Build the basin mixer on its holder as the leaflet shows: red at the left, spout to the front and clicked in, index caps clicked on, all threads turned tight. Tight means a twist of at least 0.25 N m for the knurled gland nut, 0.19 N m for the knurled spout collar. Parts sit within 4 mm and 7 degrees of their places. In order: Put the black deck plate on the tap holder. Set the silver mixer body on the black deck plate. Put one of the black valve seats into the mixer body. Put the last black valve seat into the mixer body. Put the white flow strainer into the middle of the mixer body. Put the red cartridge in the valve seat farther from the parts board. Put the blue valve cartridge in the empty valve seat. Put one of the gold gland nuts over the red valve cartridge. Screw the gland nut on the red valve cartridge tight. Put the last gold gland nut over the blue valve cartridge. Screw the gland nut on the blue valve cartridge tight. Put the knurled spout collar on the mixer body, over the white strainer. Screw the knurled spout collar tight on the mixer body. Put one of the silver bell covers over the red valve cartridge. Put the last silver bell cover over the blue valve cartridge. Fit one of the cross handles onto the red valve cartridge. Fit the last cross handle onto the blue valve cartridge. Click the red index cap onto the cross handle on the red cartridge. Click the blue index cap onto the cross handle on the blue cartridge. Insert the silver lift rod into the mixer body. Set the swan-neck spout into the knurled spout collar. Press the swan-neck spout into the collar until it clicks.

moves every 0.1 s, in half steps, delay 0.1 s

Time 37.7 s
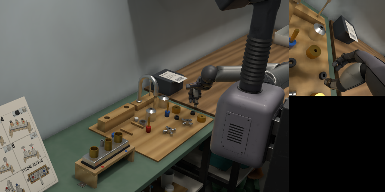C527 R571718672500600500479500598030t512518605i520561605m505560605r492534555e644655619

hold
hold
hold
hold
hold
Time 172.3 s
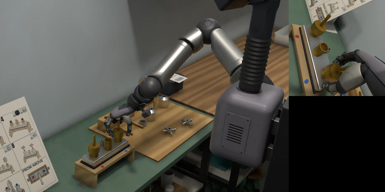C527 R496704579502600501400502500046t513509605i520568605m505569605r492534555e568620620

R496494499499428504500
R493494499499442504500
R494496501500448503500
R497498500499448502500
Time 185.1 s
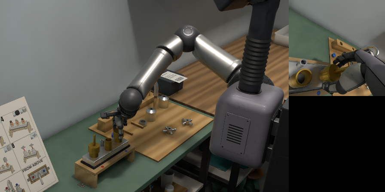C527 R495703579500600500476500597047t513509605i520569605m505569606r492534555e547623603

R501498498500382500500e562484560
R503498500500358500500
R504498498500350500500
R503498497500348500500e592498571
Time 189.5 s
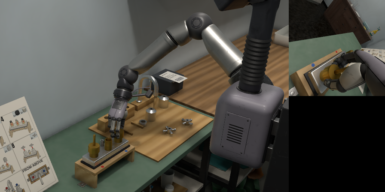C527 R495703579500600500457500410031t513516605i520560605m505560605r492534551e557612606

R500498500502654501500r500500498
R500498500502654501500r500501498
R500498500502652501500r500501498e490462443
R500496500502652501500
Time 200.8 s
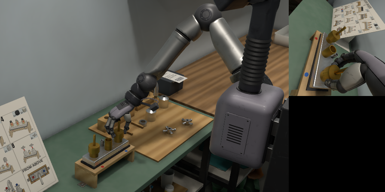C527 R495703579500600501408500460030t511517604i520559605m506561606r492536547e562604604

Rt508523494
R502498501500506500500
R500498500500534500500
R500498500500560500500
R502498501500560500500
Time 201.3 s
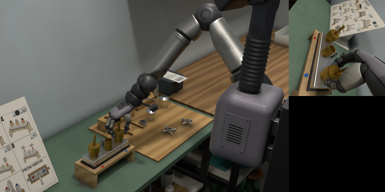C527 R495704578500600500405500468030t512517604i520559605m506561606r492536547e562603603

hold
Rt509523493i498490497m498485494
hold
hold
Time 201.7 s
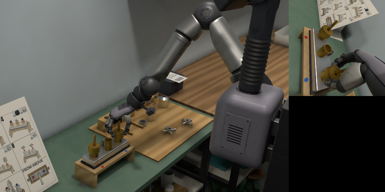C527 R495703578500600500401500488029t511518604i520558605m506561606r492536547e561601599

hold
Rt505512498i499495499m499492498
Rt499500500i500500501m501500500
Rt500498500i500501500m500501500
R500498503t500497500i500502500m500502500
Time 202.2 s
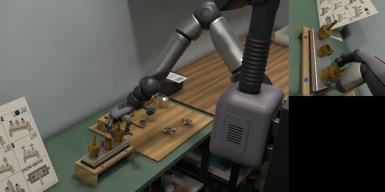C527 R495703578500600500401500489032t511516604i521560606m506563606r492536547e561601599

Rt500497500i499503500m500503500
Rt500493500i499507500m500507500r500499502
Rt501494500i499508499m500506499r500499504
Rt501496500m499503499r500499504
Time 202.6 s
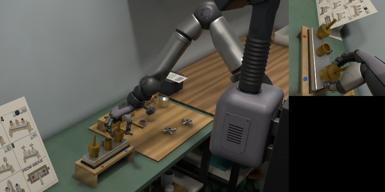C527 R495703579500600500401500489042t511512604i520565606m506568606r492535548e561601599

Ri500502500r500499505
Rr500499504
R500490497r500500504
R500472497r500500502
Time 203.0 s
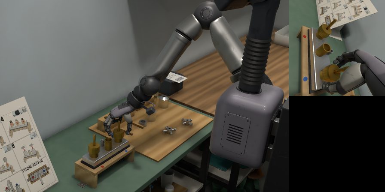C527 R495703579500600500401500489047t512509604i520569605m505569605r492534554e561601599

R502444501
R505414504
R512396517
R524390540
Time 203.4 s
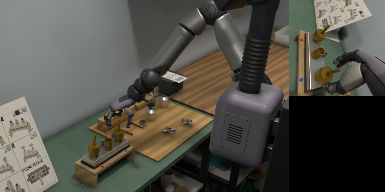C527 R495695580500600500401500489047t512509604i520569605m505569605r492534555e564596594

R537398566e578442447
R548410584
R553420597
R557426602
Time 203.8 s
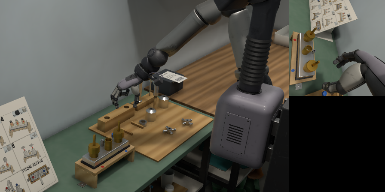C527 R501679589500600500401500489047t512509604i520569605m505569605r492534555e576586585

R557430602
R555434598e552486496
R548444587e524486476
R539454570e499488460
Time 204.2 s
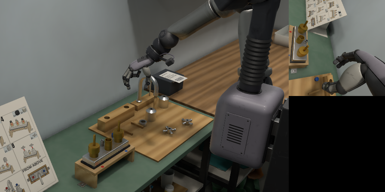C527 R510668605500600500401500489047t512509604i520569605m505569605r492534555e587582585

R525466546e489492460
R511480524e489496473
R505490509
hold
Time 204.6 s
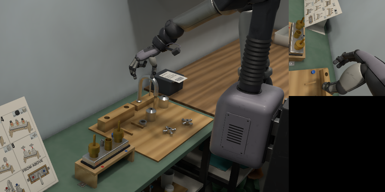C527 R514663613500600500401500489047t512509604i520569605m505569605r492534555e587581580

hold
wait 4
R497500497
hold
hold
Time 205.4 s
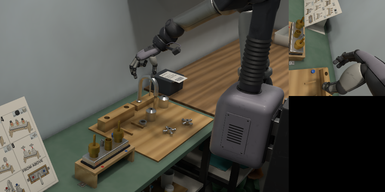C527 R514663613500600500401500489047t512509604i520569605m505569605r492534555e586581579

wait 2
R500500497
R500504490497498497500
R500512477492496494500e500504513
R500524462485492490500e500506526
R503532446478488485500e499510540
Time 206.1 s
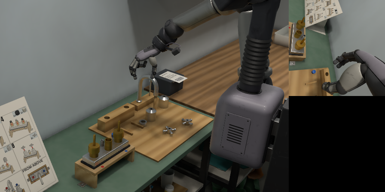C527 R514664612501600499401501488047t512509604i520569605m505569605r492534555e586581580

R508540429474484479500e498514550
R514542416469480472500e497520562
R518542407467478468500e499528571
R524538406466476465500e499536581
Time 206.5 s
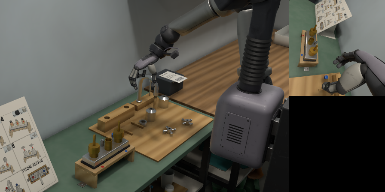C527 R515670603512598487402509480047t512509604i520569605m505569605r492534555e586583587

R529532410469476462500e502544587
R534524420475478461500e506552592
R534516435483482463500e510560596
R529508454492486468500e516568598
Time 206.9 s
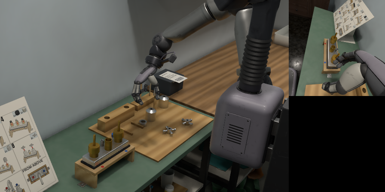C527 R520675588533590473409523465047t512509604i520569605m505569605r492534555e586589599

R523504478500494474500e522576594
R517500501509500482500e530582591
R512498523520508491500e539588585
R506496546528516500500e547592579
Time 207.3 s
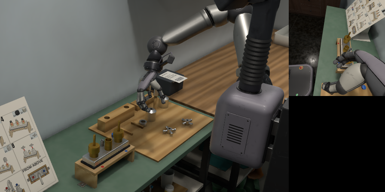C527 R525676583549583473416536459047t512509604i520569605m505569605r492534555e589600614

R499494566535526508500e553592568
R492490586537538514500e560592559
R487484602539550521500e562588547
R484478616538560526500e564584539
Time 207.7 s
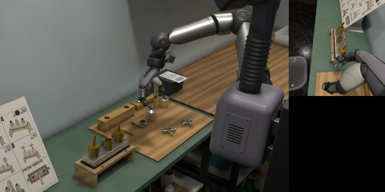C527 R525676591545587482412540475047t512509604i520569605m505569605r492534555e596614626

R486470625537566530500e564580529
R494466629536570532500e563574520
R502462628533572532500e561566513
R510460621529570531500e556556507
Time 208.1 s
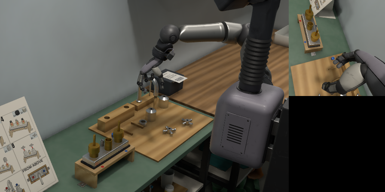C527 R523672610526596488405528513047t512509604i520569605m505569605r492534555e606627631

R516462611523564529500e553544501
R520464596521556525500e544538500
R520470578516544521500e535530498
R517476555513532516500e522522498
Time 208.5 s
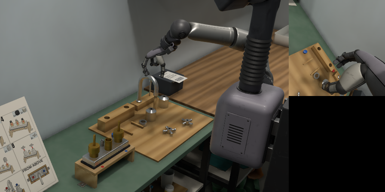C527 R524667629507600495413509549047t512509604i520569605m505569605r492534555e615635632

R512486533508520509500
R506492515
hold
R498498499
